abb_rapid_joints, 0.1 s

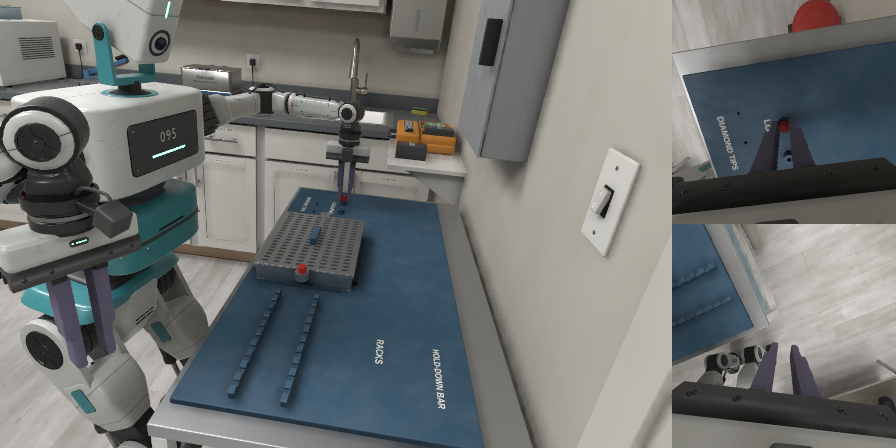R joints 137 85 -114 119 -75 108 56, 330 -400 159, 0 0 -100, -36 -93 0, 22. L joints 116 89 -115 98 90 -91 -71, 372 525 43, 0 0 -100, 98 18 0, 16. Torso joints 310. Base. Camera 711 -708 533, -25 87 -42, 95 31 7
T_ROB_R: MoveAbsJ [136.9,85.0,-114.2,118.9,-75.4,107.7,56.1], vmax, fine, tool0;
T_ROB_R: g_MoveTo 21.7;
T_ROB_L: MoveAbsJ [116.5,89.4,-115.3,98.3,90.3,-91.1,-71.0], vmax, fine, tool0;
T_ROB_L: g_MoveTo 16.1;
Set_torso [309.7];
Set_base [0.0,0.0,0.0];

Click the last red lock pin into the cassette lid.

T_ROB_R: MoveAbsJ [136.9,85.0,-114.2,118.9,-75.4,107.8,56.1], vmax, fine, tool0;
T_ROB_L: MoveAbsJ [117.3,89.3,-114.0,98.2,90.6,-93.2,-71.0], vmax, fine, tool0;
T_ROB_L: g_MoveTo 0.1;
